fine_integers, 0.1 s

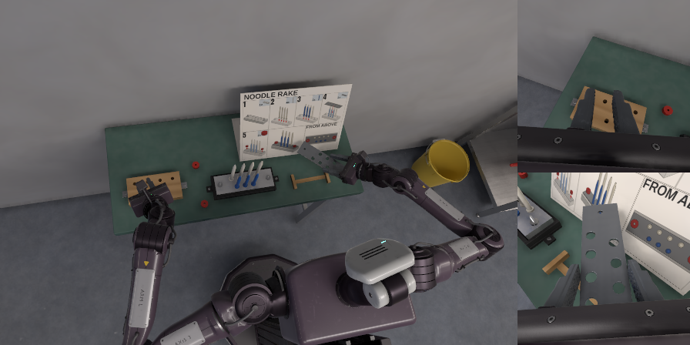R 498 -195 108, 52 61 -60, 76 -65 0, 58. L 447 473 240, 73 25 -64, 32 -95 0, 21. Base. Camera 86 350 1334, 31 -20 -93, -16 -97 16
49753,-19526,10794,-22892,-10573,-11384,5791,44719,47341,23977,-26893,-4434,-12588,2085,0,0,0

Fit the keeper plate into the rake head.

50035,-20199,11687,-23826,-9235,-11903,4776,44710,47342,23976,-26895,-4436,-12590,2085,-1,-1,0
